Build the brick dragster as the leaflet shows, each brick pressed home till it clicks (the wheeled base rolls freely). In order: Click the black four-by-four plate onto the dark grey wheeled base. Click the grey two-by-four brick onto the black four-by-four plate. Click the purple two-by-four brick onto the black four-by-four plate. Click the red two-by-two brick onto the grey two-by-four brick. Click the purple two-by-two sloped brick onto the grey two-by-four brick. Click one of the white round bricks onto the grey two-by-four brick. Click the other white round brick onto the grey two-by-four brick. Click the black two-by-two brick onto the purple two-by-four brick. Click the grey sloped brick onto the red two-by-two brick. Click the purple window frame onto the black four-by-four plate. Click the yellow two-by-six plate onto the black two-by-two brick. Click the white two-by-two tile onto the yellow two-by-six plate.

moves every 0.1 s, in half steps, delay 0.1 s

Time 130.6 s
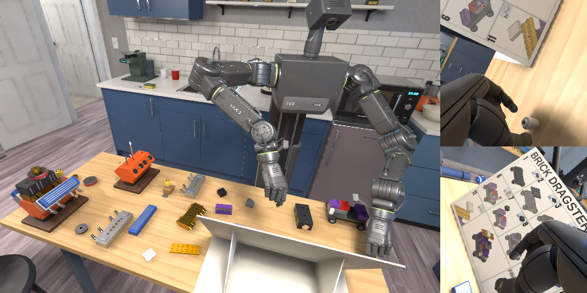C531 R545618368500600500530500405018t513518605i513560605m506536562r491534555l482533550e487545439 L623658352517598487559500581018t513482604i513439605m505464563r492466556l482467550e676601433

L500512502t500497500i500504500
Lt500497500i500504500
Lt500497500i500504500
Lt500497500i500504500
Lt499497500i500504500
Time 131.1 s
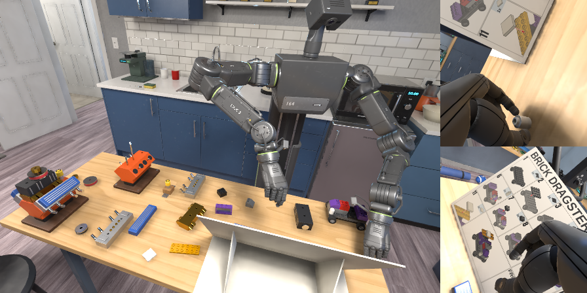C531 R545618368500600500530500405018t513518605i513560605m506536562r491534555l482533550e487545439 L623661352517598487559500581011t513478604i513445605m505464563r492466556l482467550e675602434

Lt499497500i500504500
Lt499496500i500504500
Lt500496500i500504500
Lt500499500i500501500
Lt501495499i501505498m500500499r500500499
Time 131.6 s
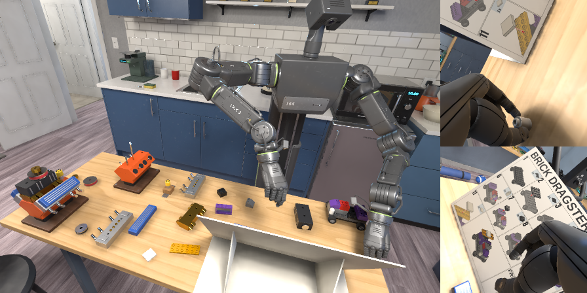C531 R545618368500600500530500405018t513518605i513560605m506536562r491534555l482533550e487545439 L623661352517598487559500581006t512475605i513449606m505464563r492466556l482467550e675602433

L502498502t501491497i502510496m500500497r500500497l500500498
L502486502t501489497i502511496l501500498
L500468504500502500500t501489496m500500497
L501442510502514502500t501488497i501511497m500500497r500500498l501500498
L498420522502530502500r500500498
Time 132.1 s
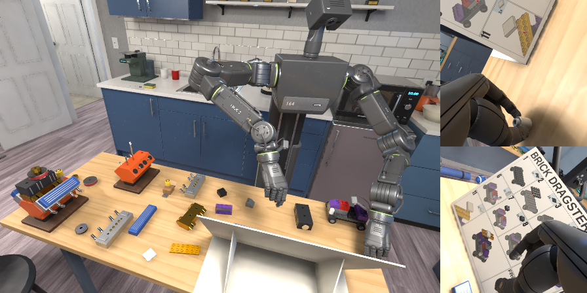C531 R545618368500600500530500405018t513518605i513560605m506536562r491534555l482533550e487545439 L623658352517598487560500580004t513474604i514450605m505464559r492466553l483467548e677600433

L496404550504550502500t501489497i502511496m500500497r500500498l500500498
L490398581504564504500
L485412615504574504500m500500497r500500498l500500498
L480430638502578504500
L479450652502580502500e571466537
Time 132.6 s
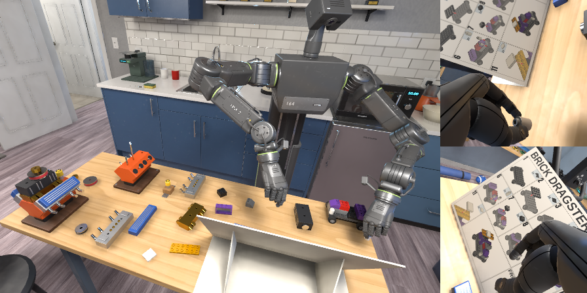C531 R545618368500600500530500405018t513518605i513560605m506536562r491534555l482533550e487545439 L621641364510598484584500555004t512474604i514450605m506463555r492466550l482467545e690593436

L478466658500580502500m500499498r500500498l500499499e563470537
L476478660500580500500
L476490656500576500500
L478504638498570500500
R500498502 L483518614498558500500t502489496r499499499l500499499
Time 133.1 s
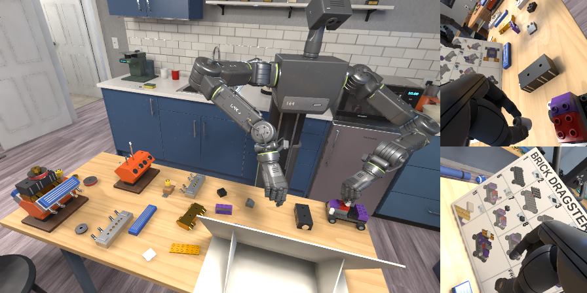C531 R545618368500600500530500405018t513518605i513560605m506536562r491534555l482533550e487545439 L616636393501598480600500507005t512474604i514450605m506462553r492466548l482466544e701588443

L490530579500542500500
L494532547
L498524524500512500500
L499514510r500499499
hold
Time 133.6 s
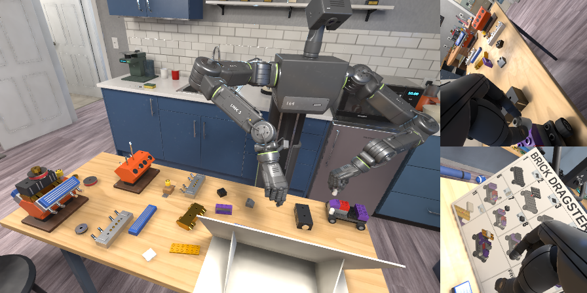C531 R545618368500600500530500405018t513518605i513560605m506536562r491534555l482533550e487545439 L614640405497598479599500484005t513474604i514451605m506462553r491465548l482465543e702590446

hold
hold
hold
L500504502500500504500
L500510502501500508500
L500522502
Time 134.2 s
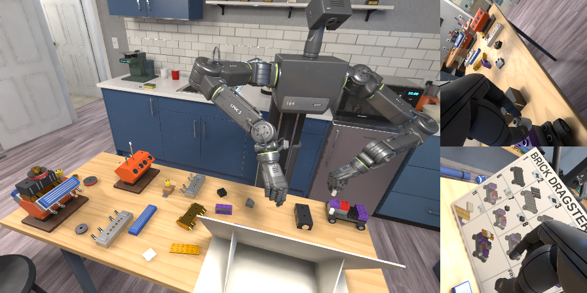C531 R545618368500600500530500405018t513518605i513560605m506536562r491534555l482533550e487545439 L614641405496598479599501483005t513474604i514451605m506462553r491465547l482465543e702590446

L500536502
L500542502
L500544502
L500536502
L500526502
